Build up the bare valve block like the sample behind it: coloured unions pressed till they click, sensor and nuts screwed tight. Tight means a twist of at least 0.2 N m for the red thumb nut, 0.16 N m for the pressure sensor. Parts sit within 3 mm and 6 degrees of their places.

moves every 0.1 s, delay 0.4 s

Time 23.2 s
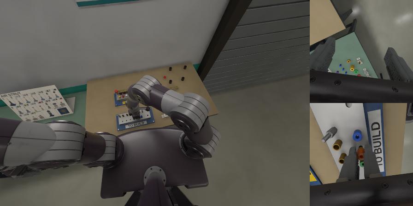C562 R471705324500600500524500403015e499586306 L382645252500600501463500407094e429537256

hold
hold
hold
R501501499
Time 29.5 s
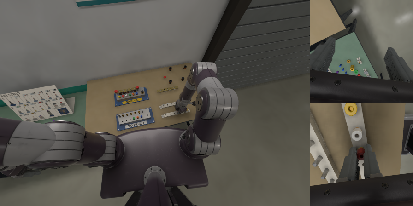C562 R553713340500600500524500403015e553588327 L381645252500600500463500407094e428537256

R433491486
R431494486
R431495486
R431495486
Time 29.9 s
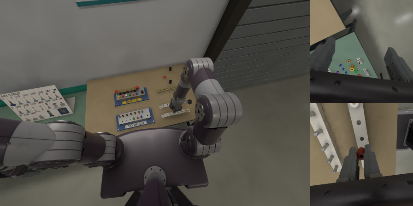C562 R538703338501600501523500403015e544579322 L381645252500600500463500407094e428537256

R431495486
R430495486
R430495486
R430495486
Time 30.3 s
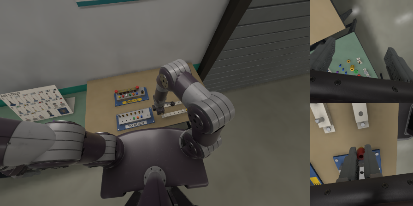C562 R512700332501600501524500403015e523576315 L382645252500600500463500407094e429537256

R431497486
R434503487
R444510489
R466517493
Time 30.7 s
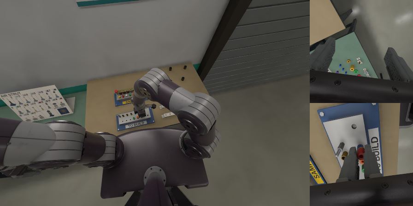C562 R478698325501600501524500403015e505578306 L382645252500600500463500407094e429537256

R485518496
R496511499
hold
R501500499
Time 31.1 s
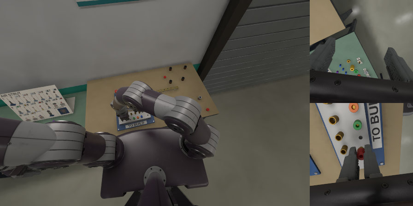C562 R452700320501600500524500403015e492587301 L382645252500600501463500407094e430537257

hold
hold
R501501500
R502503499
